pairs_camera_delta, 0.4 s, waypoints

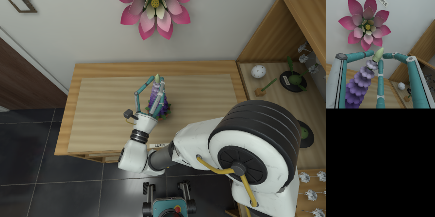R -13 -104 571, 30 -91 30, 95 26 -15, 22, tips 0 -28 201, 9 7 199, -10 6 200. Base. Camera 1587, 2 -40 -91

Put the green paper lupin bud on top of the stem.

position x=+0 y=+0 z=+0 grip=+4 thumb thumb_x=+0 thumb_y=-10 thumb_z=+0 index index_x=+0 index_y=-1 index_z=+0 middle middle_x=+2 middle_y=-3 middle_z=-1 | base forward=+0 left=+0 turn_left=+0.0
